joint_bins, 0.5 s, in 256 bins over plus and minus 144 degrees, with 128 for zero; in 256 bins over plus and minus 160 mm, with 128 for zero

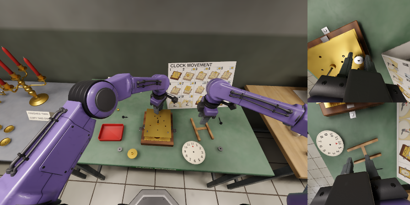R joints 92 60 80 109 -61 -99 -7, 479 -248 147, 0 0 -100, 100 -6 0, 34. L joints 108 -17 27 54 -6 -67 111, 577 -28 93, 0 0 -100, 81 -59 0, 33. Torso joints 805. Base. Head 0 50. Camera 127 0 696, 64 0 -77, 0 -100 0

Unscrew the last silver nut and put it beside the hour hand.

128 128 128 128 128 128 128 93 126 131 135 128 120 126 99 90 128 128 128 128 128 128
